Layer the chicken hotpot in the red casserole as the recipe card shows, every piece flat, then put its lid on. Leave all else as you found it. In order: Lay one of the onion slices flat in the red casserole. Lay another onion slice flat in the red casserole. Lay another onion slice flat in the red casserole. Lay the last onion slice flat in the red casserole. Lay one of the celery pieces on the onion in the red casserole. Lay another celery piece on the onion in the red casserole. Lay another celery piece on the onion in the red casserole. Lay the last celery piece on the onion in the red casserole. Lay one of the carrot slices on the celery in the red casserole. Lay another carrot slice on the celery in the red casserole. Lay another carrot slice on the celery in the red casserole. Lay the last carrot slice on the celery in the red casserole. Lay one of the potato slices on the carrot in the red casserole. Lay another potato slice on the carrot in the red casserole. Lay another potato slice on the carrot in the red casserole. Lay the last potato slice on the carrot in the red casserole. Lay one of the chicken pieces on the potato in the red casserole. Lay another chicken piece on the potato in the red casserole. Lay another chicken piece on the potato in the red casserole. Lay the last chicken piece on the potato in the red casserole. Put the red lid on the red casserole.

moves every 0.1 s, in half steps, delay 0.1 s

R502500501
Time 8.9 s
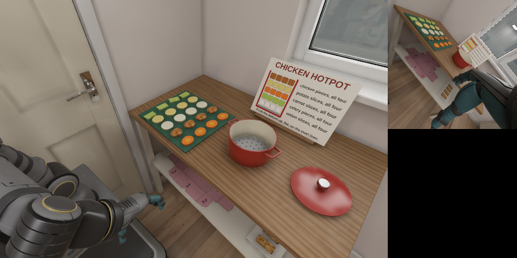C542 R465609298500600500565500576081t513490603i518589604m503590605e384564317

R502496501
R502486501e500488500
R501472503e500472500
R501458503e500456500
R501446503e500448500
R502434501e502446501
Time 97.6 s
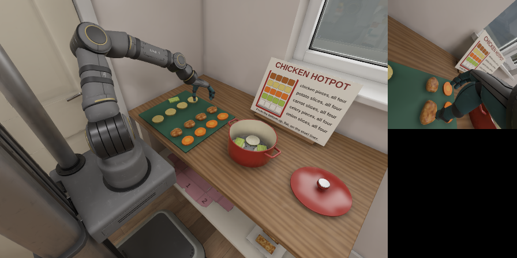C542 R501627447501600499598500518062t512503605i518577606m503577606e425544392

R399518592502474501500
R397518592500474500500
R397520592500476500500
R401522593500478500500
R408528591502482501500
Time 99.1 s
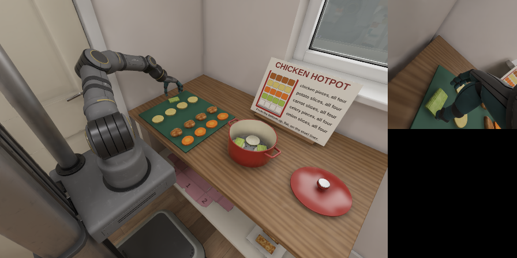C542 R464641483500600500590500543063t512502605i518577606m503577606e416564401

R501544498500506500500
R503538499
R502528501
R503516499
R500506500
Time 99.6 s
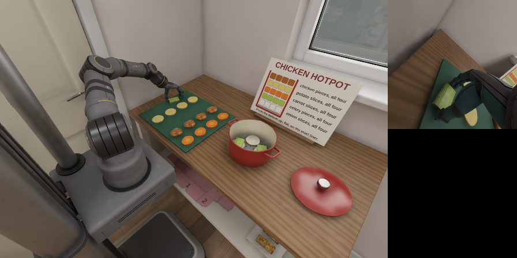C542 R464650483500600500592500540064t512501605i518577606m504578606e416570403

hold
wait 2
Rt500501500m500498500
Rt500506500i500494500m500492500
Rt500510500i500491500m500489500
Rt500510500i500491500m500489500
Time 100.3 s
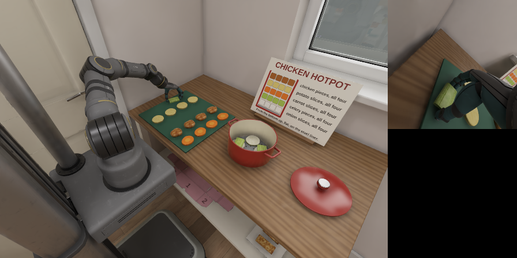C542 R464650483501600500592500540059t512503605i518575606m504574606e416571403

Rt500505500i500492500m500498500
Rt500502500i500502500
Rt500505500i500501500m500499499
hold
Ri500498499m500497499
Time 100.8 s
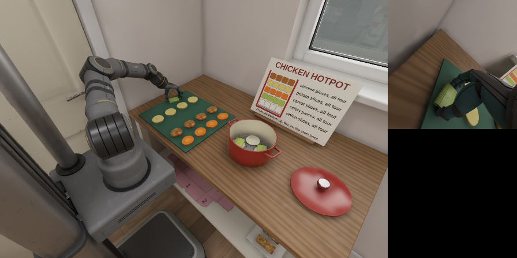C542 R464650483501600500592500540053t513506605i518572606m504571606e416571403

Rt500505500i500497500
hold
Rt500506500i500497500m500496500
R503496499
R503482499
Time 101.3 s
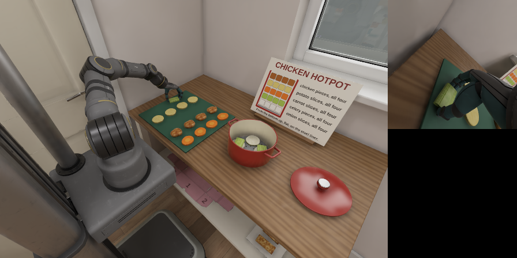C542 R464650483500600500592500540051t513507605i518571606m504570605e416571403

R503462497
R510436491499502502500
R520416479499504502500
R542416457500510500500
R564426437500516500500
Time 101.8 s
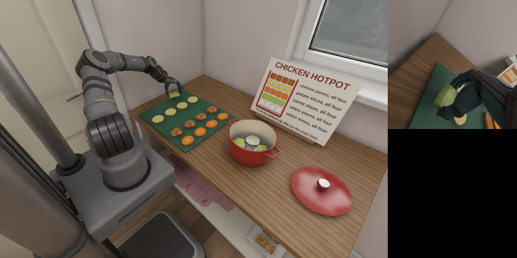C542 R466639481500600500592500539051t513507605i518571606m504570605e416565401

R581448418500524500500
R590464410500528500500
R594474405500530500500
R594480403500530500500
R594480403498530499500e515476488
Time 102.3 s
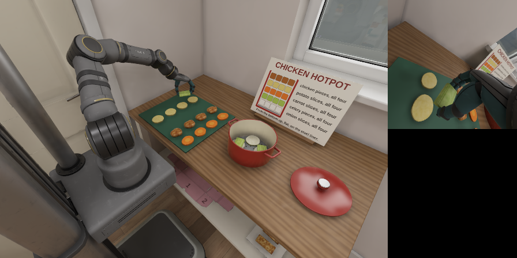C542 R483629463500600500598500522051t513507605i518571606m504570605e418553395

R594480403498530499500e517480493
R594480405498530499500
R594480405500532500500
R594482405500532500500
R594482403500530500500
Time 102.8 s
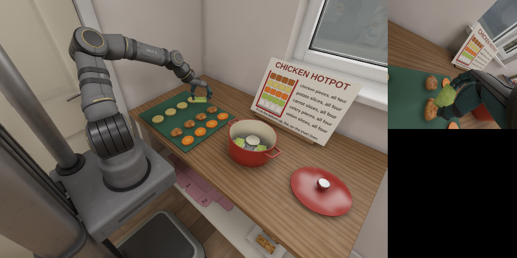C542 R503625443500600500600500499051t513507605i518571606m504570605e422547393

R594482403500530500500
R594480403500530500500
R594480405498530499500
R594480403498530499500
R594482405500530500500
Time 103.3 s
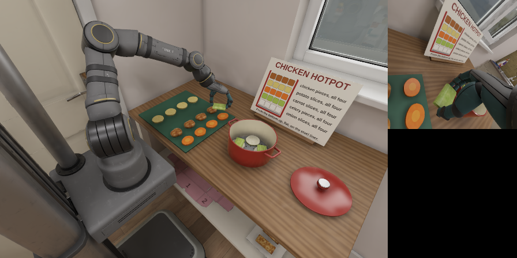C542 R523621422500600500597500477051t513507605i518571606m504570605e431544393

R594482403500530500500
R596484404500530500500
R594488405500526500500
R587502411500520500500
R575516424500514500500
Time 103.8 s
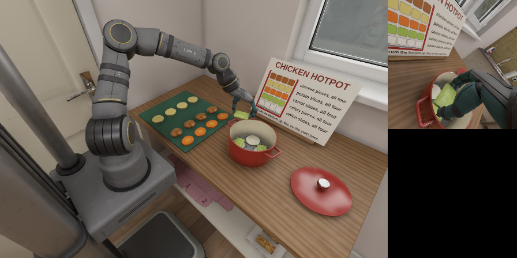C542 R543618402499600500590501457051t513507605i518571606m504570605e445544394

R552532446
R532538467
R513530486
R506516496
hold
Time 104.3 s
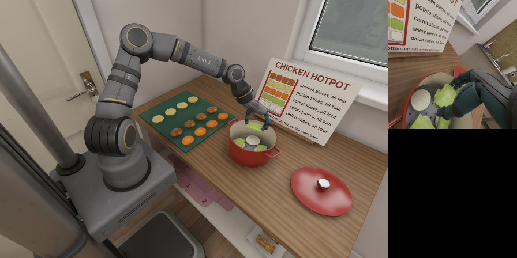C542 R552624393499600500588501453051t513507605i518571606m504570605e456547394

hold
hold
R504522506
R508546513
R512572521
R513584523
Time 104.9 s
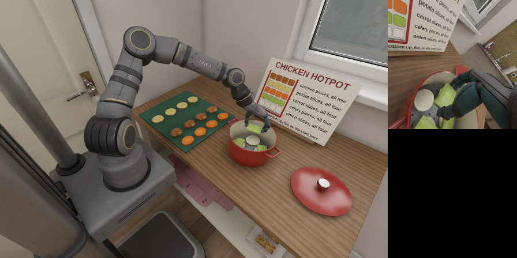C542 R553629394499600500588501453051t513507605i518571606m504570605e457549395

R511584523
R509578516
R506560508501500498500
R503542503
R500524500
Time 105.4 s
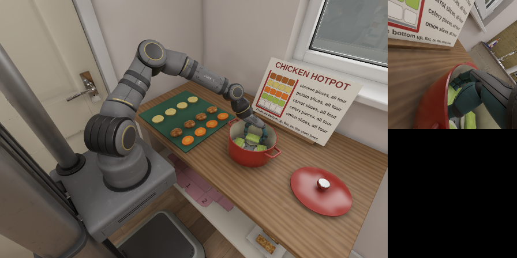C542 R555645398500600500588500453051t513507605i518571606m504570605e463559400

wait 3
Rt500504500i500498500m500498500
Rt500501500i500499500m500499500
Rt500499500i500501500m500501500
Rt500499500i500502500
Rt500498500i500502500m500502500
Rt500497500i500503500m500503500
Rt500497500i500503500m500503500
Ri500504500m500505500
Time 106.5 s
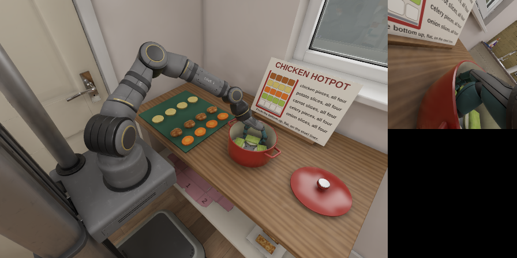C542 R555647398500600500588500453057t512504605i518573605m504573605e463561401

R503496499t500499500
R503482499
R501462498m500501500
R494434492
R491410482
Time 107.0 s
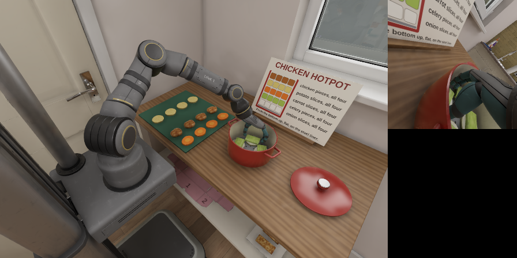C542 R555644398500600500588500453062t512502605i518577606m504577605e463560400

R485394476e464440475
R480392472
R469408481
R451432494499498502500
R430466514
